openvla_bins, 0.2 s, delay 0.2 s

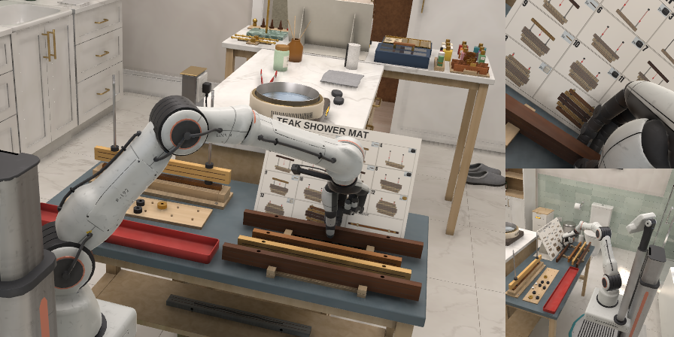R 210 157 1666, -7 91 41, 27 -38 88, 12, tips 21 50 176, 34 83 178, 10 84 178, -14 59 81, -31 58 73. Base. Camera 856, 7 -91 -41

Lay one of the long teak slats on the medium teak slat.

129 120 125 128 128 128 1 128 128 128 128 128 128 128 128 128 128 128 128 128 128 128 128 128 128
